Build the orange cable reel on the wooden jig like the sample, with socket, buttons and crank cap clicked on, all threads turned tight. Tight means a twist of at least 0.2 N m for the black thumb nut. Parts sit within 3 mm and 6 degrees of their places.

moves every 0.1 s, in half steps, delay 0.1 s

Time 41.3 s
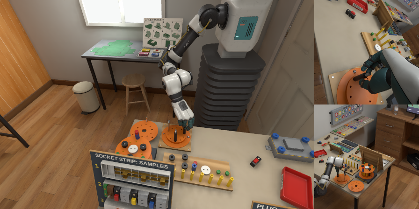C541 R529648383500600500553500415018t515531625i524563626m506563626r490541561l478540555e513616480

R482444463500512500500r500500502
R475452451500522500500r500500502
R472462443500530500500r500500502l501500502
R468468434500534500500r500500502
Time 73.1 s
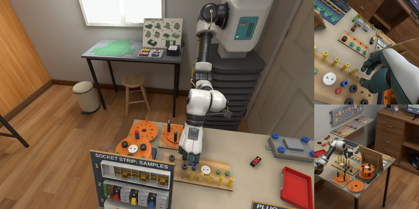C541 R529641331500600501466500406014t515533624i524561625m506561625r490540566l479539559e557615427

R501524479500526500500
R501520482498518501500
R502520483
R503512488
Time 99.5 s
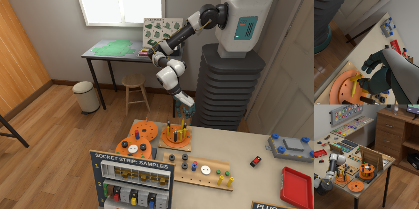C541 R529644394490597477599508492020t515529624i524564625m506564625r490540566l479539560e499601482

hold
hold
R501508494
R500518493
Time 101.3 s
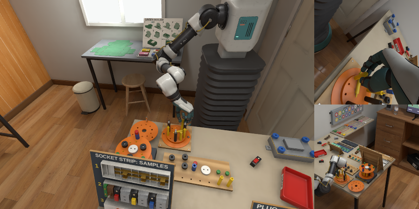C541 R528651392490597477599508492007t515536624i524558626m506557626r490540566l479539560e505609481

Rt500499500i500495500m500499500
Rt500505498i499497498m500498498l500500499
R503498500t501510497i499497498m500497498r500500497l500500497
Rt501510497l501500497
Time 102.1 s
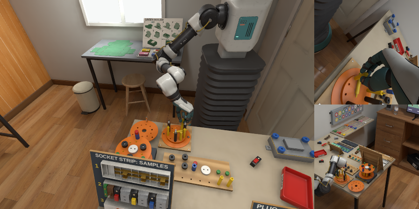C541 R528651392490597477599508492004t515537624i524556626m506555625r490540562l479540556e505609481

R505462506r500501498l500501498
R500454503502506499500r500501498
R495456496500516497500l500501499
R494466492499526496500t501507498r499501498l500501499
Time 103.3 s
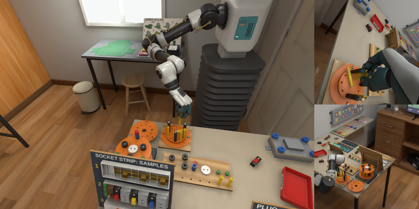C541 R524638389488598485580501441003t515537624i524556626m506555625r490543557l478541552e491588487

R492492486499536496500
R492492486501536494500
R492494486502536496500
R492496486500538497500
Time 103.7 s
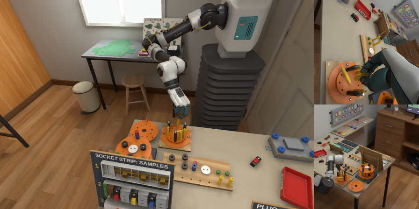C541 R522637387488599489561498421003t516537624i524556626m506555625r490543556l478541551e493592488

R492496486499538496500
R492496486501538494500
R492498486501536494500
R492500486502536496500
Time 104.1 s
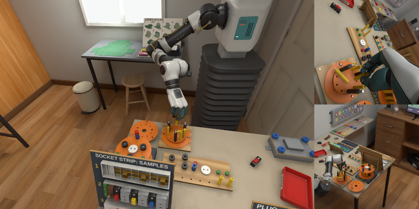C541 R520636384489599492537497407003t516537624i524556626m506555625r490543556l478541551e500603487

R490500487500538497500
R492500489499536496500
R492500489499536496500
R490502487502538496500
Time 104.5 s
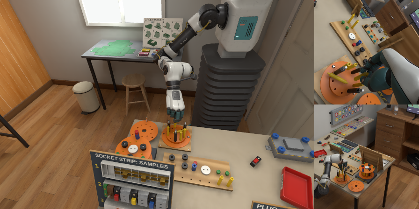C541 R517637382491600495511496401003t516537624i524556626m506555625r490543556l478541551e510613484

R492504486502538496500
R492504486500536497500
R492504489500536497500t500507498m500498499
R492506489501536494500
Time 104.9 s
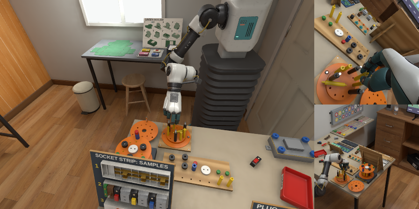C541 R515638379494600498483497402003t515537624i524556626m506555625r490543556l478541551e521622477

R493506490501536494500
R493504490500536497500
R494506492500536497500
R493508490501536494500
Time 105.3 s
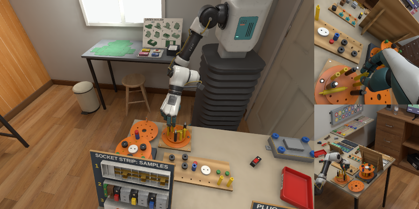C541 R513640377498600499457499410004t515537624i523556626m506555625r490543556l478541551e531627471

R493514490502530496500
R494528492502518499500
R495536494
R498524497
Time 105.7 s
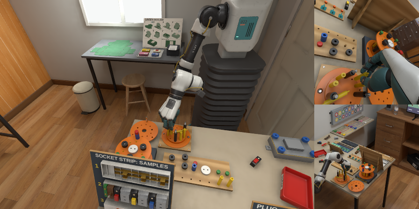C541 R511645375501600501441501419004t515537624i523556626m506555625r490543556l478541551e536629468

R500506500498500501500
hold
hold
hold
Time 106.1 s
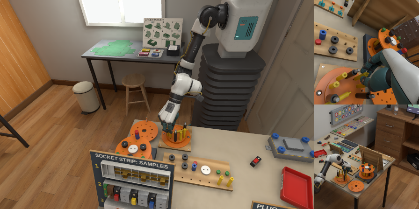C541 R511647375500600500441500419004t515537624i523556626m506555625r490543556l478541551e536629468

hold
R502500499
R502502499
R500502500
R501502502
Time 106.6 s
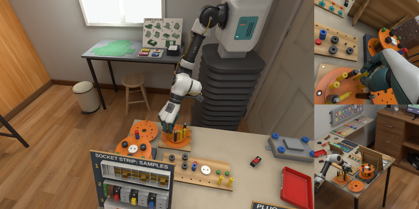C541 R511648375500600500441500419004t515537624i523556626m506555625r490543556l478541551e537629468

R503506500
R504510502
R504510502
R505508504
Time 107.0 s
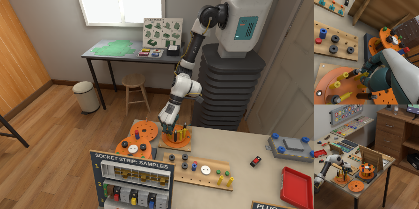C541 R511650375500600500441500419004t515537624i523556626m506555625r490543556l478541551e537630469

hold
hold
hold
Rt500504499i500497499m500499500
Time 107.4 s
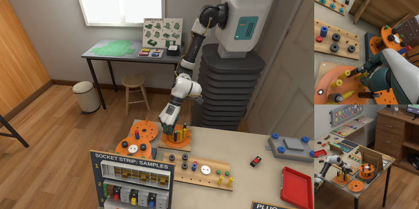C541 R511651375500600500441500419004t515537624i523556626m506555625r490543556l478541551e538630470

Rt500501500i500499500m500499500
R503494500t500498500i500502500m500502500
Rt500496500i500504500m500504500
hold
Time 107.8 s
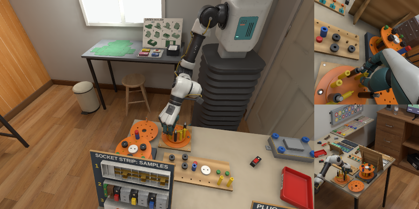C541 R511651375500600500441500419008t515535624i524558626m506557625r490543556l478541551e538630470

Rt500498500i500504500m500504500r500499501l500500501
Ri500502500r500498503l500500503
R500492500r500497504l501499503
R500480500r500498506l501498505
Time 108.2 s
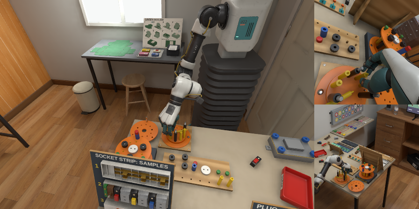C541 R511651375500600500441500419013t515533624i524562626m506560625r490541559l478541553e537630470

R503464500m501501500r500500504l501499503
R503448500r500500504l500500503
R503438500l500500502
R503434500r500500502
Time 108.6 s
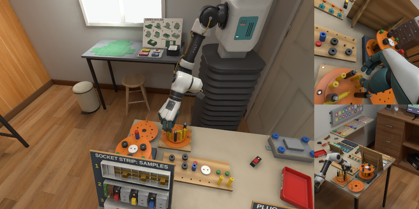C541 R511641375500600500441500419014t515533624i524562626m507561625r490540564l478540558e535628466

R503444500r500500502l500500501
R502466499l501500501
hold
R501498502
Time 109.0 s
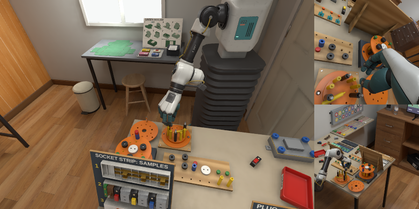C541 R511634375500600500441500419014t515533624i524562626m507561625r490540566l479540559e533627463

hold
Rt500499500i500501500
R503496500t500492502i500510502m499495496
Rt500477503i498526503m498483480
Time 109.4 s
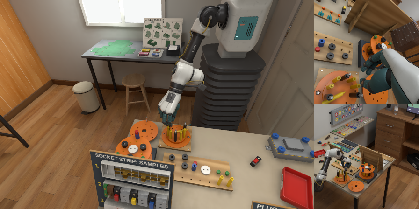C541 R511634375500600500441500419017t515530625i524565626m506560624r490540566l479540559e533627464

Rt500464500i493536499m499484464
Rt501465497i494531496m499491461
Rt500478496m501499473
Rt500490497i496507497m501499489
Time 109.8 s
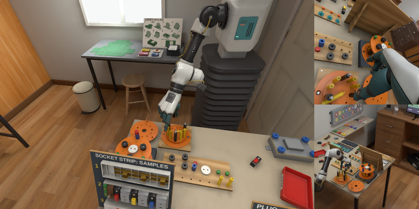C541 R511634375500600500441500419067t515491624i518603625m505544580r490540566l479540559e533627464

Ri497503499m501500495
hold
hold
B500504501
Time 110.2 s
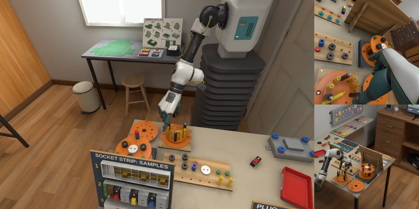C541 R511634375500600500441500419072t515488623i515605624m506544575r490540566l479540559e533627464

B498515505
B496529509
B495541513
B494547515
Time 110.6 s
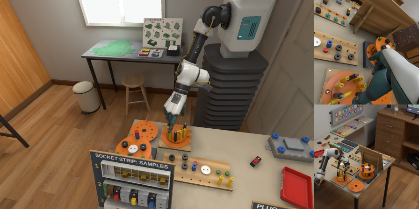C541 R524634373501600500443500418072t515488623i515606624m506544575r490540566l479540559e545627462

B494546515
B496538512
B498524507
hold
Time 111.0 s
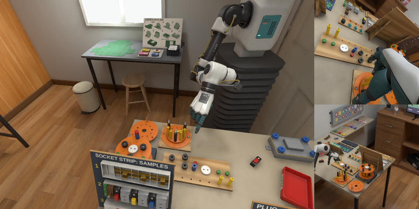C541 R547633371499600500446500416072t515488623i515606624m506544575r490540566l479540559e561626461

hold
hold
hold
hold
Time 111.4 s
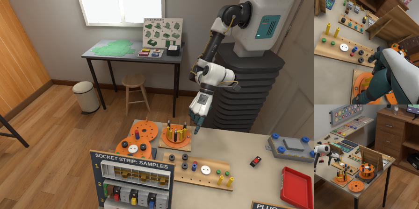C541 R543635371501600500446500416072t515488623i515606624m506544575r490540566l479540559e560626461

hold
hold
hold
hold
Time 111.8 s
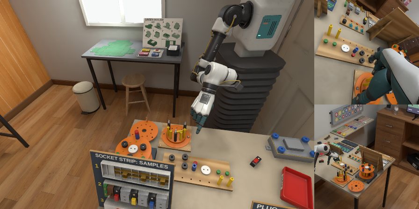C541 R545634371500600500446500416072t515488623i515606624m506544575r490540566l479540559e561627461

hold
hold
hold
hold
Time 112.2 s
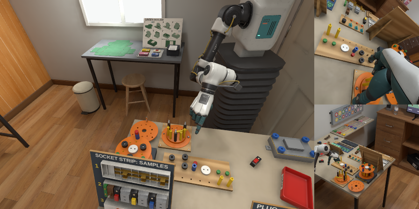C541 R545634371500600500446500416072t515488623i515606624m506544575r490540566l479540559e561627461

hold
R500478503t500504501i500496501
R498460507501498502500t500518502i500483502
R495462516502492509500i500484501
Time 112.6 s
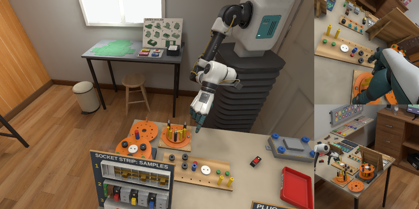C541 R545630372500600500447500415062t515494624i515598625m506544575r490540566l479540559e559625460

R491476524503484518500t500513500i500488500
R491492527503482520500t500511500i500489500
R489502526503482518500t500513500i500488500
R491514524504484515500t500513500i500488500
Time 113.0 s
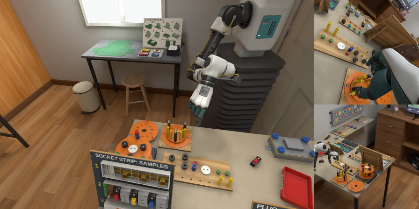C541 R541628377487599501458496410035t515512625i515580626m506544575r490540566l479540559e555625465

R493520520504484515500t500510500i500488500
R496526515505482519500t500509500i500488500
R500526513504478525500t500509500i500495500
R501528512505476526500t500503500i500495500
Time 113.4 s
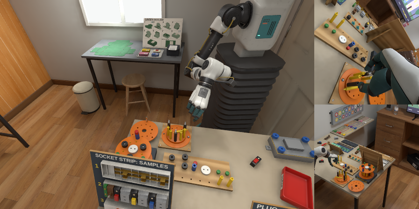C541 R539633381473596501471493405016t515525625i515567626m506544575r490540566l479540559e555626473

R500530513505476524500t500504500
R500532513504478522500t501507498i501491498m500500499r500500499
R498532511504480522500t500503500i500499500m500499500r499500500
R498532511504482522500r499500500
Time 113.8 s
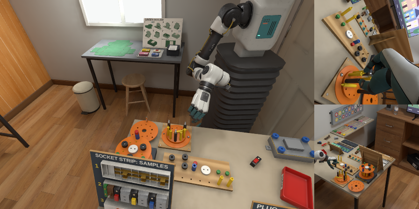C541 R538640383456590498489493401006t516531624i516561625m506544574r490540566l479540559e560628481

R500532510503482520500r500500501
R500532510503480520500r501500500
R500532510504478522500m500501500
R500532510505478524500
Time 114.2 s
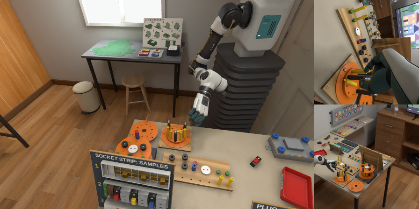C541 R537647385443582493504495400009t515530625i515564626m506543575r490540566l479540559e563630488

R500530510505476524500
R499528508504480522500
R499526508503484518500
R500522507
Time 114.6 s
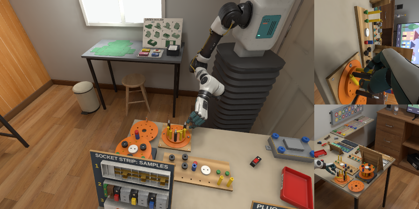C541 R536653387433573486519500402010t515530625i515564626m506544575r491540566l479540559e566630494

R499520506500496503500
R500512503
R501504502500500500500
R502498499
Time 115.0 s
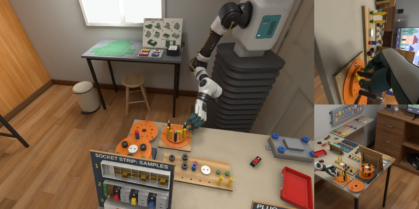C541 R535657388432572485521500402010t515530625i515564626m506544575r491540566l479540559e566629496

hold
hold
hold
R497508500
R493518498
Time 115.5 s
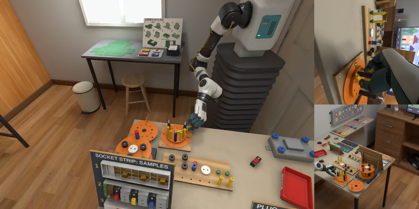C541 R535657387432572485521500402010t515530625i515564626m506544575r491540566l479540559e566629496

R493522498
R495518496
R498514497
R499510498
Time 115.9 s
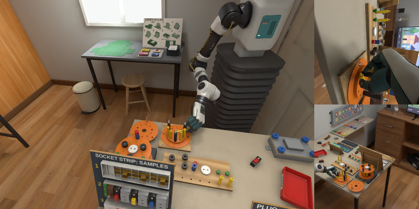C541 R533662387432572485521500402010t515530625i515564626m506544575r491540566l479540559e566629496

R499506498
hold
hold
hold
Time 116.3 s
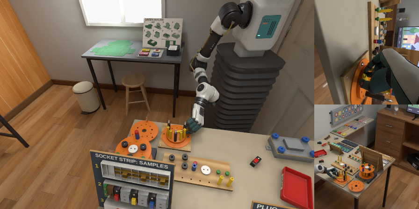C541 R533663387432572485521500402010t515530625i515564626m506544575r491540566l479540559e566629496

Rt500506500i500494500
hold
Rt500506500i501493500
Rt500506500i501493500
Rt500502499i501496499
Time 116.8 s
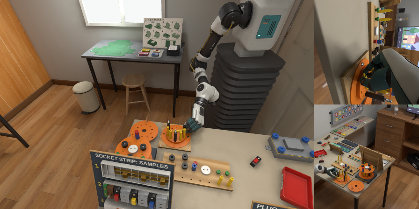C541 R533663387432572485521500402001t515535625i516559627m506544575r491540566l479540559e565629496

Rt500505498i501493497m500500498r500500499
Rt501508497i501491496m500500497r500500497l500500497
Ri501493497m500500497
Rt501508498i501493498m500500497r500500497
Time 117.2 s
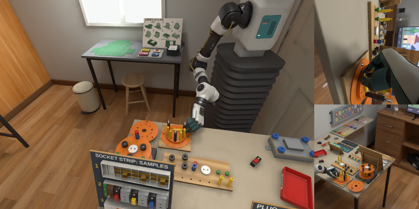C541 R533663387432572485521500402000t515536624i516557625m506544572r491540564l479540557e565629496

Rm500500497r499500497l500500498
Rm500500497l500501498
Rm500500497r500500497l500501498
hold
Rm500500497r500501498l500501498
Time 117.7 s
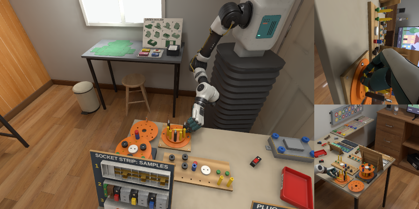C541 R533663387432572485521500402000t515537624i516557626m507544567r490540559l478541553e565629496

hold
hold
R504498502500496500500m500500499r500501499
R508498504500488500500
R509498506500484500500
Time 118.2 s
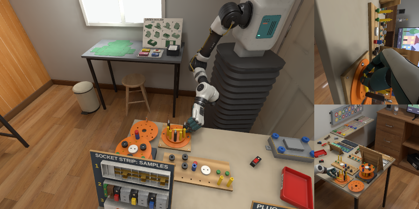C541 R534663387433572483525500403000t515537624i516557626m507545565r490542558l478541552e564628497

R506496505500486500500
R508496504500486500500
R508498504500484500500
R508498504500484500500
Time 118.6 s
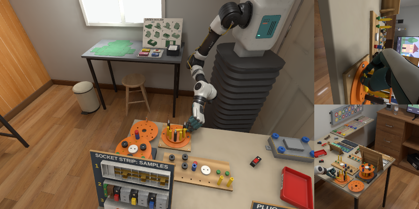C541 R535663388435572475535500407000t515537624i516557626m507545565r490542558l478541552e560626501

R508498504500484500500
R508498504500484500500
R506498505500486500500
hold
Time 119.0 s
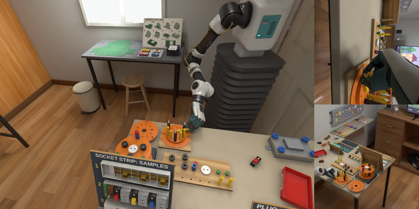C541 R536663389438572468546500411000t515537624i516557626m507545565r490542558l478541552e556623504

hold
hold
hold
hold
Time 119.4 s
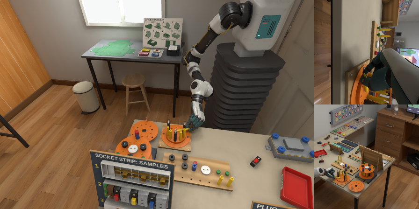C541 R536663389438572467546500411000t515537624i516557626m507545565r490542558l478541552e555622504

R500498497t502508498m500500499r500501499
hold
hold
hold
Rt501504499i501496499
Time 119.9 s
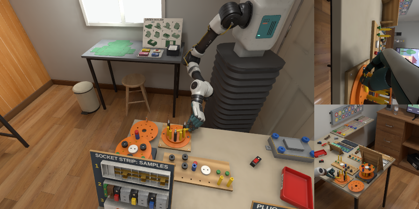C541 R536663389438572467546500411000t516537625i516557626m507545564r490543557l478541552e555622504

Rt499500500i500499500
Rt500498500i500502500
Rt500496500i499504500
Rt500493499i499507499m500500502r500499502l500500502
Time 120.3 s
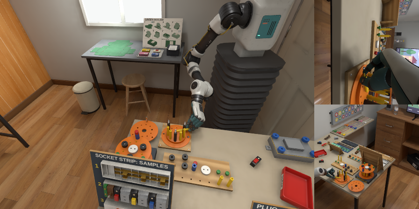C541 R536663389438572467546500411002t515535625i516558626m507545564r490543557l478541552e555622504

Rm500498504r500498503l501498503
Rt500497500m500498505r500497504l500499503
Rm500498504r500497504l501498503
Rm500499503l501498503
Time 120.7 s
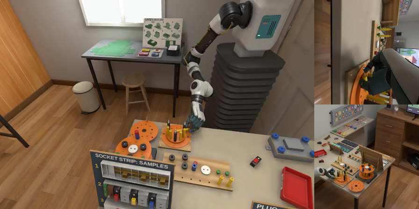C541 R536663389438572468546500411010t515529624i515565625m507543569r490540561l478540555e555622504

Rm500500502r500500502l501499503
R502498499500504500500m500500502
R499498496500512500500r500501501
R498496494500518500500m499501502r500501501l500500501
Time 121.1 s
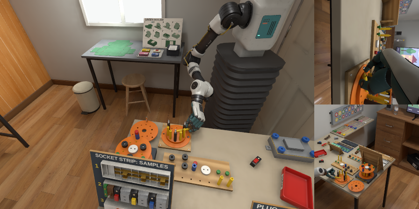C541 R536663389437572470543500410009t515529625i515565625m507542572r490539564l479539559e557623503

R497496492501520502500r500501501
R495496494501520502500r500501501
R496496495500520500500i500499500m500501501r500500501
R496496495500520500500m500501501
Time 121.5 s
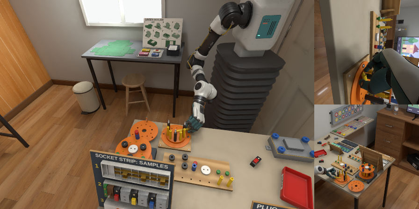C541 R535663388434572480529500404010t515529625i515565625m506543573r491540565l479539559e563627499

R495496494500522500500m500501501
R496498495500516500500
hold
hold
